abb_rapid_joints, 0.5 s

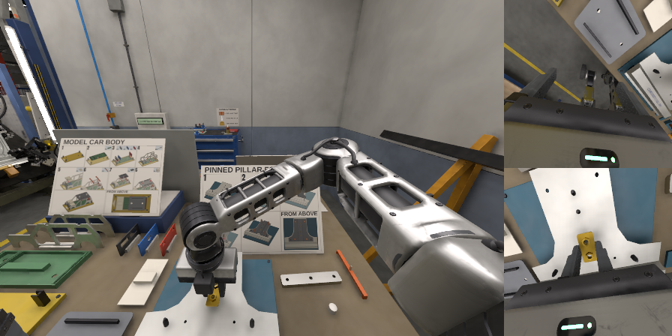R joints 101 34 -109 119 85 -78 118, 379 -114 78, 11 -7 -99, -55 -83 0, 27. L joints 129 49 -124 120 110 -76 61, 370 200 169, 0 0 -100, 0 -100 0, 110. Torso joints 428. Base. Head -33 22. Camera 118 -50 479, 78 -50 -37, -54 -84 0
T_ROB_R: MoveAbsJ [100.6,34.0,-109.1,118.9,84.8,-77.7,118.5], vmax, fine, tool0;
T_ROB_R: g_MoveTo 26.7;
T_ROB_L: MoveAbsJ [128.9,49.1,-124.5,120.3,110.0,-75.6,61.1], vmax, fine, tool0;
T_ROB_L: g_MoveTo 110.0;
Set_torso [427.6];
Set_base [0.0,0.0,0.0];
Set_head [-32.6,21.7];

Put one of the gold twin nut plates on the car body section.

T_ROB_R: MoveAbsJ [98.0,33.8,-109.8,116.6,83.7,-75.8,116.8], vmax, fine, tool0;
T_ROB_R: g_MoveTo 0.5;
